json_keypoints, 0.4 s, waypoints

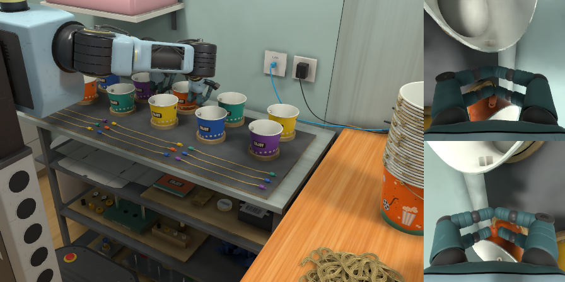R 652 -163 71, 50 9 -86, -87 7 -50, 0, tips 19 -7 108, 19 7 108, -19 12 109, -19 -12 109. L 652 12 77, 53 6 -84, 85 -5 53, 0, tips 19 4 110, 19 -7 111, -19 -7 110, -19 6 109. Base. Camera -575 -930 707, 75 44 -50, 52 -86 1
{"right": {"points": [591.5, -174.4, 174.0, 660.2, -164.0, 75.6, 642.8, -162.7, 65.7], "thumb": [18.6, -6.6, 108.0], "index": [18.6, 7.1, 108.3], "middle": [-18.6, 12.0, 109.2], "ring": [-18.6, -12.2, 109.2]}, "left": {"points": [588.4, 4.8, 177.9, 660.9, 11.4, 82.0, 644.0, 12.5, 71.4], "thumb": [18.6, 3.6, 110.2], "index": [18.6, -7.4, 111.1], "middle": [-18.6, -6.7, 110.2], "ring": [-18.6, 6.3, 109.4]}, "base": [0.0, 0.0, 0.000]}

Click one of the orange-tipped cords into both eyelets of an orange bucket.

{"right": {"points": [591.5, -174.3, 174.0, 660.2, -163.9, 75.6, 642.9, -162.5, 65.7], "thumb": [18.6, -6.7, 107.9], "index": [18.6, 6.0, 107.9], "middle": [-18.6, 9.0, 107.2], "ring": [-18.6, -9.1, 107.2]}, "left": {"points": [585.1, -2.6, 180.0, 656.4, 13.0, 84.3, 639.4, 12.9, 73.7], "thumb": [18.6, 0.3, 108.0], "index": [18.6, -0.1, 106.0], "middle": [-18.6, -0.8, 106.1], "ring": [-18.6, 0.7, 105.9]}, "base": [-0.2, 0.0, 0.000]}
